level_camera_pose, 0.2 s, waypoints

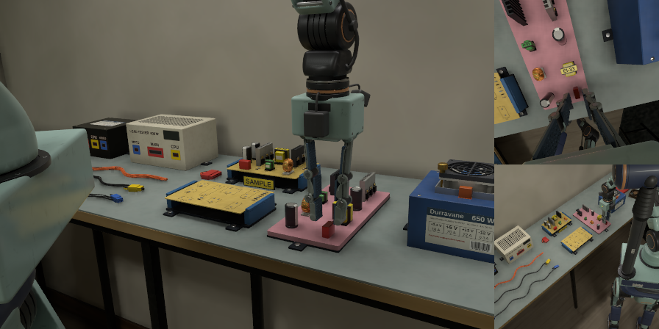R 114 290 709, 0 100 0, 84 0 -54, 28. Base. Camera 350, -2 28 96, 100 5 0
R529573427500600500584500446028 B500500500

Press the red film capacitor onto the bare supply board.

B501500500
